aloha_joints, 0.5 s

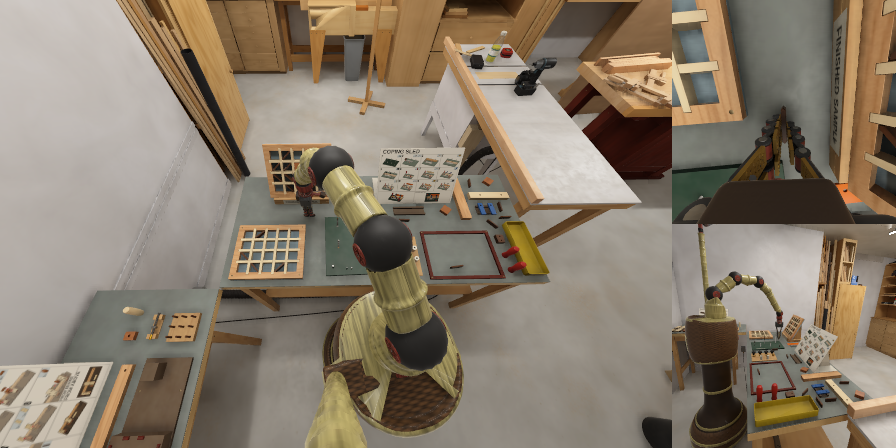R joints -15 52 28 63 0 36 -62, 698 177 892, 0 0 -100, 97 -24 0, 7. Torso joints 416. Base. Camera 48 181 1890, 48 -11 -87, -22 -98 0
[-0.258, 0.903, 0.496, 1.108, 0.001, 0.622, -1.074, 0.06, 0.416, 0.000, 0.000, 0.000]

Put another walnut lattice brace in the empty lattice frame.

[-0.340, 0.746, 0.504, 1.219, -0.006, 0.667, -1.118, 0.00, 0.416, 0.000, 0.000, 0.000]
